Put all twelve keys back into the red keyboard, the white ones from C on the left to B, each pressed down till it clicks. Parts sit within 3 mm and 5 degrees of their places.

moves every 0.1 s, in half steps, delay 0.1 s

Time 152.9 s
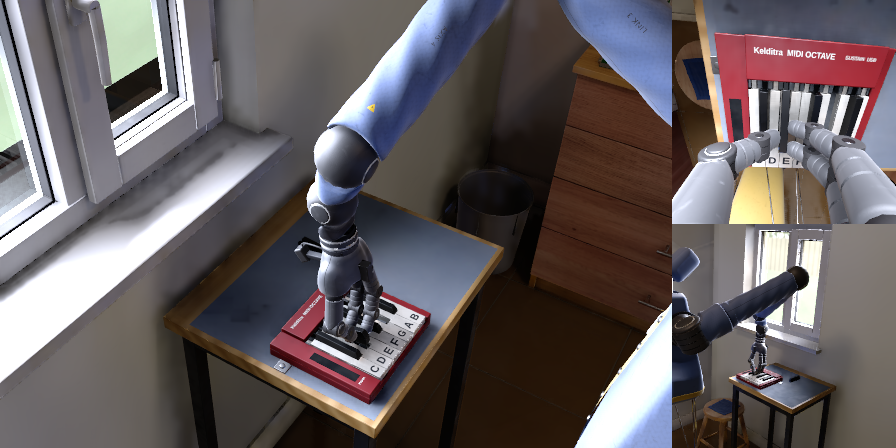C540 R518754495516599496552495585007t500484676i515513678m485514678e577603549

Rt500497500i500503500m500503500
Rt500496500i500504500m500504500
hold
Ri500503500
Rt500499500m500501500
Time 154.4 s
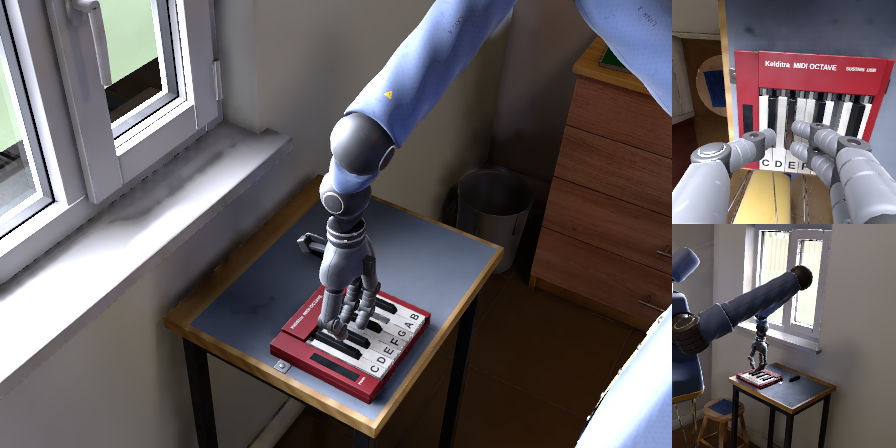C540 R514752494499600491553508585018t500479676i515519678m485519678e585603556

R489518498496502515500
R498522501
R501522502
R500522500i500503501m500503502
Ri500505502m500505503
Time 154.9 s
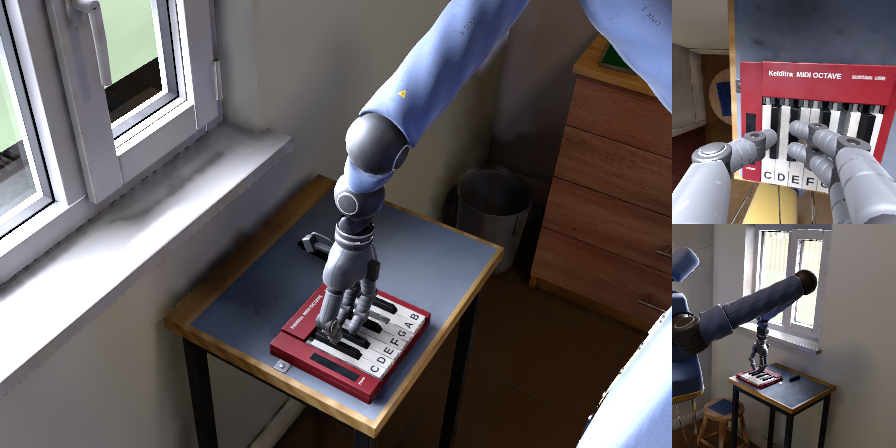C540 R513755495493599490553512584013t500479676i515515675m485515675e588607560

Ri500507503m500507504
Ri500508504m500508504
Ri500509505m500509505
R498516497t500499500i500511505m500511505
R497502495i500512505m500512506
R495488496i500512505m500513506
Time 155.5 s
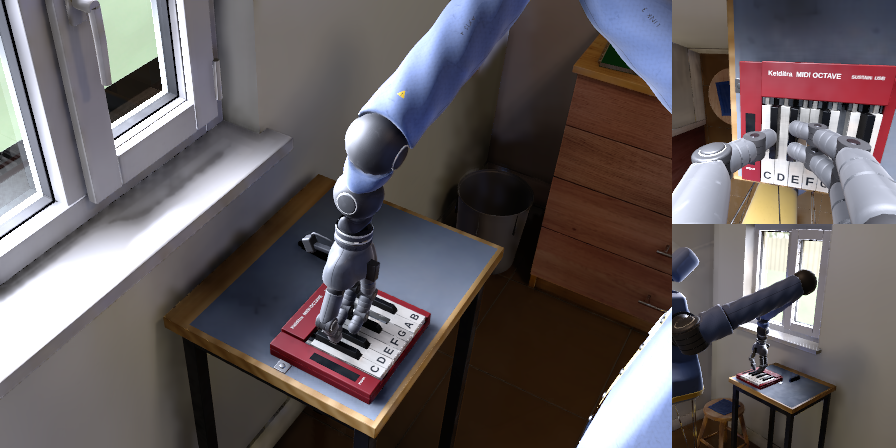C540 R513754494493599490553512584016t500479676i515517677m485517677e588606560

R495468518501500502500i500511504
R495454547503502501500e535468505
R493464575504504499500i500497499m500497499
R490490596506504498500i500493497m500494497
R488506607508504497500m500493497
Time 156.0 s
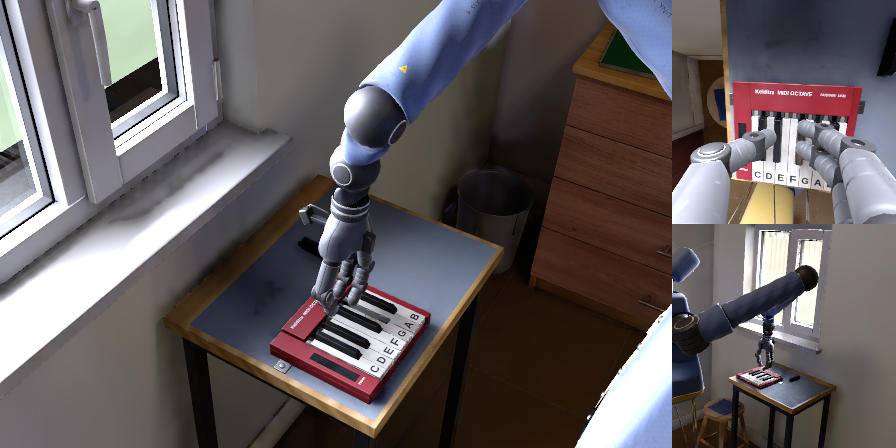C540 R511748510493599492555510583023t500478676i515524679m485524680e596601562

R487508608511504498500m500496498e524536535
R488506607509504499500
R490506606509504499500i500499500e524540535
R489504604509504499500e519542531
R490508596509504499500e512532521
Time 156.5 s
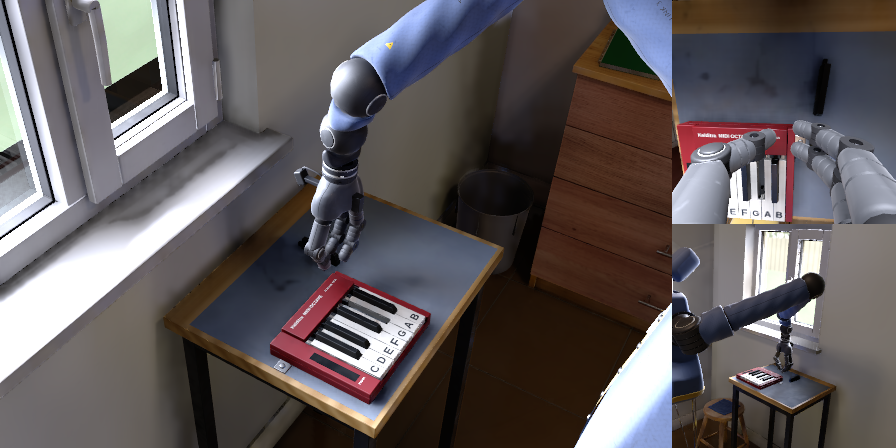C540 R508750539495600499558504582019t500478676i515520678m485520678e602610571

R493518575509504499500e501528512
R494524548e495538513
R496522522504502499500e498544518
R499514506e498538516
R501506497e498524508
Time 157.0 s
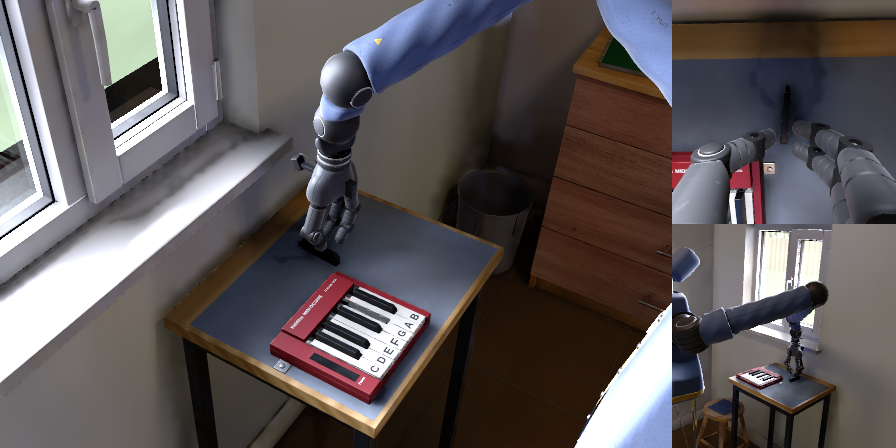C540 R507755552496600503559500580019t500478676i515520678m485520678e603618575

hold
hold
hold
hold
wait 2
R501508497
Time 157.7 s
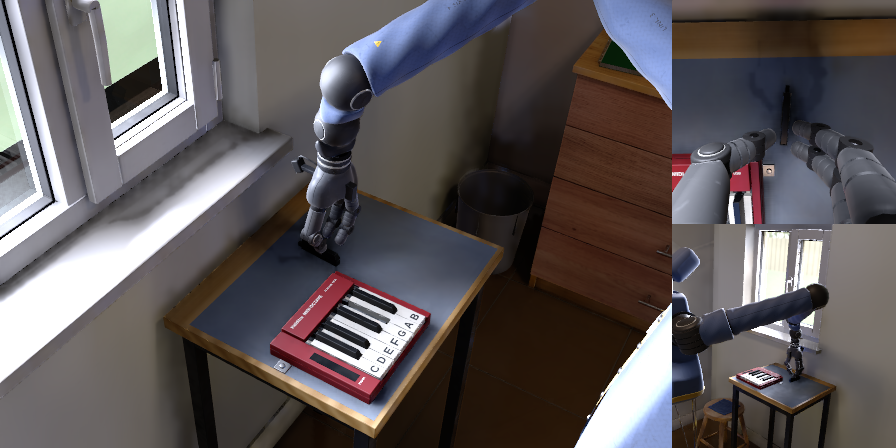C540 R507756552496600503560500580019t500478676i515520678m485520678e603619575

R501518497
R501526497
R501526497
R501520497
R501510497
